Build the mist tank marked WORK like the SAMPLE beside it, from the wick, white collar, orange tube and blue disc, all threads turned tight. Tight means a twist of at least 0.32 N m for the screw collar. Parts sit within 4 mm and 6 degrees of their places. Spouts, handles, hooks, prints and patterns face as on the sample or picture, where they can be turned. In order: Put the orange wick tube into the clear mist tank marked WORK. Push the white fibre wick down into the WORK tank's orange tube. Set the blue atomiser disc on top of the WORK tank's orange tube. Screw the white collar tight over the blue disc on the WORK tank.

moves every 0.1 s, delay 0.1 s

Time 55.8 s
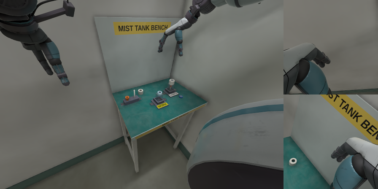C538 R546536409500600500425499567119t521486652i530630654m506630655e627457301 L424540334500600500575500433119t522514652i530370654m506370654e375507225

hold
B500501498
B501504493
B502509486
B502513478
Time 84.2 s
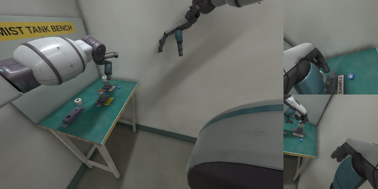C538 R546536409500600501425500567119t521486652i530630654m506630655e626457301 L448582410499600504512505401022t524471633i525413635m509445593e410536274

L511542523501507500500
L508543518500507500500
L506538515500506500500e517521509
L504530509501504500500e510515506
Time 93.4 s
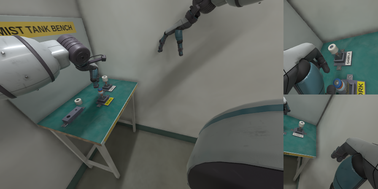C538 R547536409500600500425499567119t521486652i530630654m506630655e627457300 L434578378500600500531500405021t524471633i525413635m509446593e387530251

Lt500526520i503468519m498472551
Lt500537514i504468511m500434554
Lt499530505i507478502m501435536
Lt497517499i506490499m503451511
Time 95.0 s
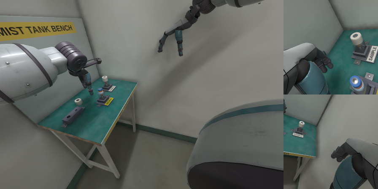C538 R546536409500600501425499567119t521486652i530630654m506630655e627457301 L418584376500600500564500423076t522491653i534394655m509396655e385532250

L472511496500481501500t500491500i500505500m500505500e502502503
L473512496499482501500t500498500i500505500m500504500
L474511496499482501500t500498500
L477510496500483501500t500497500
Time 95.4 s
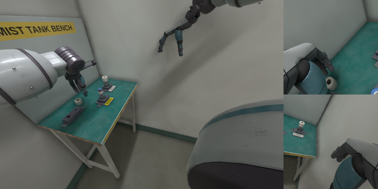C538 R547536409500600500425500567119t521486652i530630654m506630655e627457300 L404590374501600500585500447056t522481653i534404655m509405655e386534251

L481509497500485500500t500497500i500502500m500502500
L488510498500488500500t500499500i500501500m500499500
L494511499500492501500t500499500m500500499
L498508500500496501500m500499500
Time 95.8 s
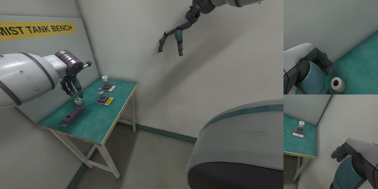C538 R547536409500600501425499567119t521486652i530630654m506630655e627457301 L397594373501600500594499466052t522479653i534407655m509407655e388537253

hold
hold
hold
L496508501e501500502
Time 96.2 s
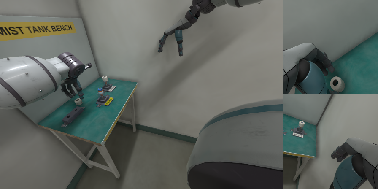C538 R547536409500600500425499567119t521486652i530630654m506630655e627457301 L397595373500600500595500468052t522478653i534407655m509406654e388537253

L493517502
L494520502
L497518501
L500515500
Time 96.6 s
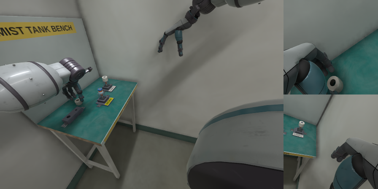C538 R546536409500600500425500567119t521486652i530630654m506630655e627457301 L395603374500600500595500468052t522478653i534407655m509406654e388541253

L500513499
L500508500
L500503500
hold
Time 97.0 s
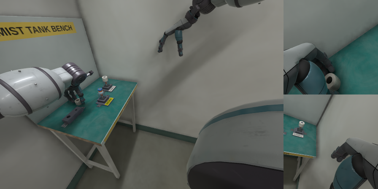C538 R546536409500600500425500567119t521486652i530630654m506630655e627457301 L395607373500600500595500468052t522478653i534407655m509406654e388543253

Lt500498500i500503500m500502500
L500500500t500494500i500506500m500505500
Lt500491500m500508500
Lt500490500i500506500m500505500
Lt500496500i500506500m500505500
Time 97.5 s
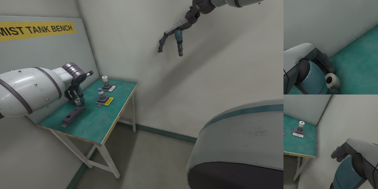C538 R546536409500600500425499567119t521486652i530630654m506630655e626457301 L395607373500600500595500468040t522472654i534412655m509412655e388543253

Lt500496500m500505500
Lt500489497i499506498m500506498
Lt502476493i499510497m500510496
Lt502473492i499511497m499510496
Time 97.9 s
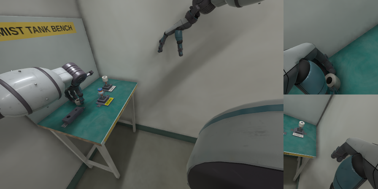C538 R546536409500600500425499567119t521486652i530630654m506630655e626457301 L395607373500600500595500468033t522469654i534416655m509416655e388543253

Lt502483495i499508498m500507497
Lt501487497i499506499m500506498
Lt501489497
hold
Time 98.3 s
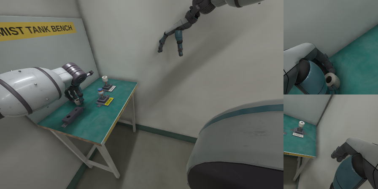C538 R546536409500600500425500567119t521486652i530630654m506630655e627457301 L395607373500600500595500468031t522467653i534416655m509415654e388543253

L500498500m500506498
L500488500t501489497i499505498e500490501
L501476500m500505498e500484501
L507464501500498500500t501488497i499506498m500506498e504481506
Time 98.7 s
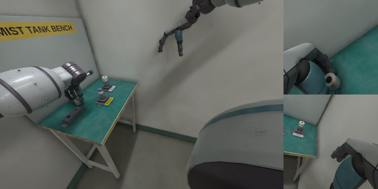C538 R547536409500600500425500567119t521486652i530630654m506630655e627457300 L395603373500600500595500468031t522467653i534416654m509415654e388539253

L514458502500495500500t501486497e508479509
L520455504500494500500t502482495i498509498m499508497e512476513
L522455504499494500500m499509497e514477514
L529461505499494500500t502479495i498510498m499510497e518478517
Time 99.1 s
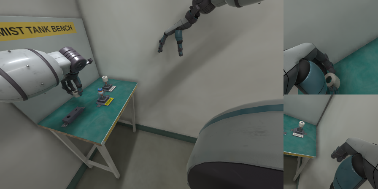C538 R546536409500600500425500567119t521486652i530630654m506630655e626457301 L400587374500600501596500473031t522467652i534416654m509415654e391532256

L537468507499494500500t502482496i499509498m500508498
L545478509500494500500t502480495i499511498m500510497e526479522
L548487509500494500500t502478494i499512497m500511496e529477523
L545490508499495500500t502477493i498513497m500513496e528483521
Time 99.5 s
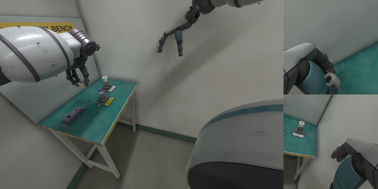C538 R546536409500600500425500567119t521486652i530630654m506630655e626457301 L418573377500600501599500483030t522466653i534416654m508415654e403521267

L540492507499496500500t502479494i498512497m500512496
L529498505499497500500t502480495i498511497m500511497
L519500504500497500500t501486497i499508498m500508498
L509501502t501488497i499507498m500507498
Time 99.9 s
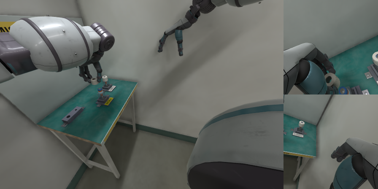C538 R547535409500600500425500567119t521486652i530630654m506630655e626457300 L433570380500600500599500489030t522467653i534416654m509415654e412519273

Lt501488497m500506498
Lt501489498i499506499
hold
L500502500
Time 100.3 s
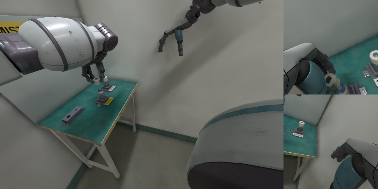C538 R547535409500600500425500567119t521486652i530630654m506630655e627457300 L435570380500600500600500491031t522468653i534416654m509416654e412519274

L500509500
L500517500i499505499m500505499
L500520500t501489498
L500518500t501490498e499508501
